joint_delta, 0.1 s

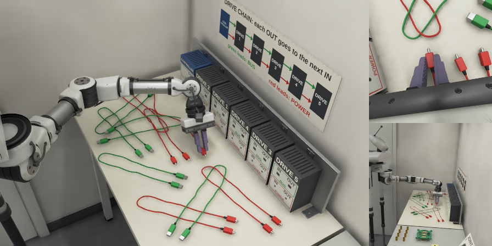R joints -52 83 87 78 -111 -80 70, 820 22 42, -3 -50 -86, -100 7 -1, 14. Torso joints 613. Base. Camera 337 -820 1053, 32 66 -68, 90 -43 1

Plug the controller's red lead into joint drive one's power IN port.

R463521484542505532382486
